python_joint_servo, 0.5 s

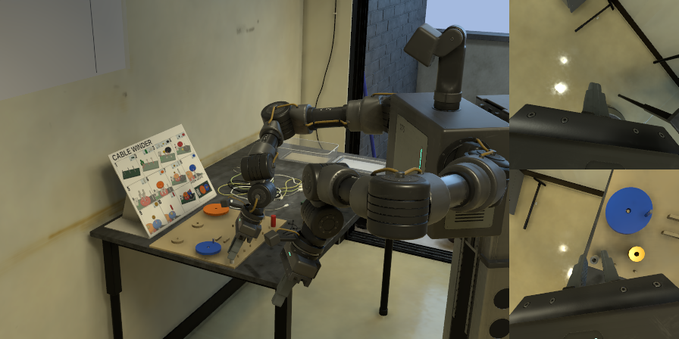R joints 80 35 -106 105 -61 -37 -21, 562 -240 41, 43 -2 -90, -8 -100 -1, 26. L joints 104 47 -105 129 -76 -20 -9, 507 291 202, 42 0 -91, 0 -100 0, 0. Torso joints 712. Base. Camera 699 1454 925, -11 -93 -34, -99 12 0
right.servo_j([1.404, 0.612, -1.847, 1.826, -1.073, -0.640, -0.368])
right.gripper.move(0.026)
left.servo_j([1.812, 0.815, -1.837, 2.248, -1.334, -0.356, -0.161])
left.gripper.move(0.000)
torso.move(0.712)
base.move(0.000, 0.000, 0.000)

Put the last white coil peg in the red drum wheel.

right.servo_j([1.410, 0.612, -1.845, 1.831, -1.082, -0.636, -0.361])
right.gripper.move(0.000)
